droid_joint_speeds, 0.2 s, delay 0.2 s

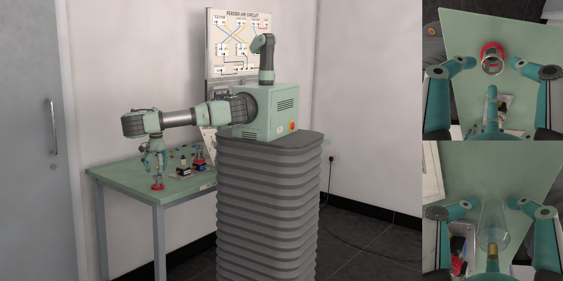R joints 73 42 -97 130 -144 102 89, 349 -161 21, 0 0 -100, -86 50 0, 53, tips 0 -35 147, 30 17 147, -30 17 147. L joints 81 51 -90 118 -131 104 65, 431 237 88, 0 0 -100, 86 50 0, 58, tips 0 37 147, 32 -18 146, -32 -19 147. Torso joints 384. Base. Camera -776 1480 632, 57 -79 -23, -81 -59 0

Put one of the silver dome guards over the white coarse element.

[0.00, 0.00, 0.00, 0.00, 0.00, 0.00, 0.00, 0.72, 0.000, 0.014, 0.000, -0.009, -0.006, 0.000, 0.008, -0.006, 0.000, 0.00, 0.00, 0.00, 0.00, 0.00, 0.00, 0.00, 0.59, 0.000, 0.000, 0.000, 0.000, 0.000, 0.000, 0.000, 0.000, 0.000, 0.000, 0.000, 0.000, 0.00]
